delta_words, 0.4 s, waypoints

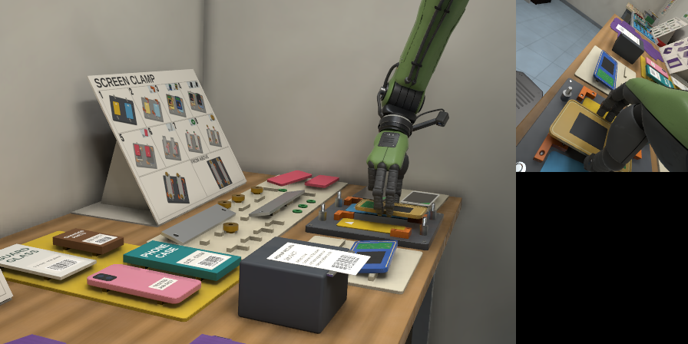R 260 299 1187, 1 100 -2, -45 -1 -89, 58, tips 14 7 124, 24 80 126, 6 80 125, -10 43 56. Base. Camera 345, 1 20 98, 100 -4 0

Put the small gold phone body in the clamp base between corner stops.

R right 0 tipaway 0 close 15t501510500i499496499m501493499r500499500 B500500505
